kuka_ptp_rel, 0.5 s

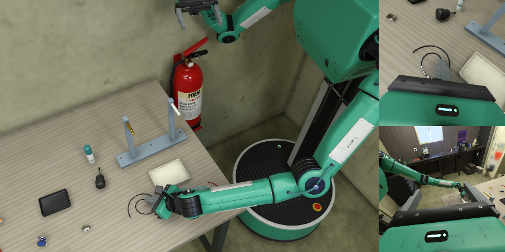R joints 27 23 4 123 -79 87 -32, 488 -153 1332, 10 98 -19, 99 -10 4, 110. L joints 38 16 -36 50 -104 38 -57, 785 153 865, 54 -57 -61, -72 -69 0, 0. Torso joints 828. Camera 848 698 2002, -22 -57 -80, -94 34 1

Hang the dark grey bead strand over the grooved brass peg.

R: PTP_REL {A1 -0.02, A2 0.00, A3 0.01, A4 0.05, A5 0.00, A6 0.00, A7 0.01}
L: PTP_REL {A1 0.70, A2 2.22, A3 -1.26, A4 5.18, A5 -2.74, A6 1.63, A7 6.55}
